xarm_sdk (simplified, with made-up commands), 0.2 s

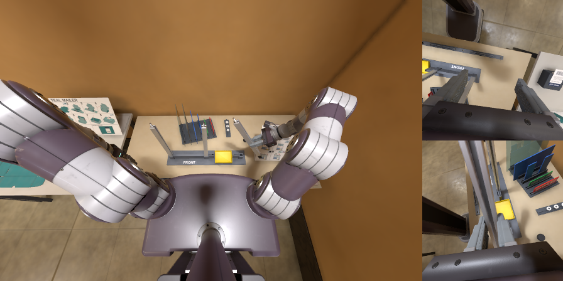R 366 -233 1068, 0 70 -71, 100 -5 -5, 22. L 204 393 1167, -4 -1 -100, -2 100 -1, 94. Base. Head 0 62. Camera 6 -1 1772, 47 0 -88, 0 -100 0
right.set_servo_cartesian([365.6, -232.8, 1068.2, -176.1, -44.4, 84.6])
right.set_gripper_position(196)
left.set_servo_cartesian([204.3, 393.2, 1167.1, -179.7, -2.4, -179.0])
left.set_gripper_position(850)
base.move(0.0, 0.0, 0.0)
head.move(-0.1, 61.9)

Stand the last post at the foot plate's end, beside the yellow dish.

right.set_servo_cartesian([373.3, -231.3, 1063.9, -176.1, -48.9, 84.7])
right.set_gripper_position(0)
left.set_servo_cartesian([204.0, 393.4, 1167.4, -179.6, -2.4, -179.0])
base.move(0.0, -0.1, 0.0)
head.move(0.0, 61.8)
